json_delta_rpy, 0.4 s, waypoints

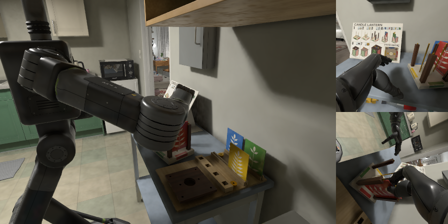R 445 -88 179, 37 15 -92, -27 96 5, 0, tips 16 41 125, 24 55 125, 7 53 126, -10 43 56, -22 42 51. L 339 155 111, 46 -52 -71, -88 -39 -29, 96, tips 15 12 123, 21 -106 124, 4 -106 125, -13 -107 122, -28 -104 102. Base. Camera 94 -794 540, 38 86 -35, 91 -42 -2

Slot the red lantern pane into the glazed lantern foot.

{"right": {"position": {"x": -0.5, "y": -0.1, "z": -13.2}, "thumb": {"thumb_x": 0.5, "thumb_y": 16.5, "thumb_z": -6.2}, "index": {"index_x": -1.7, "index_y": -6.9, "index_z": -2.4}, "middle": {"middle_x": -1.6, "middle_y": -9.2, "middle_z": -5.1}, "ring": {"ring_x": -0.1, "ring_y": 0.2, "ring_z": -0.1}, "little": {"little_x": 0.6, "little_y": -0.8, "little_z": 0.4}}, "left": {"position": {"x": 0.1, "y": -0.1, "z": 0.0}}, "base": {"forward": 0.1, "left": 0.2, "turn_left": 0.0}}
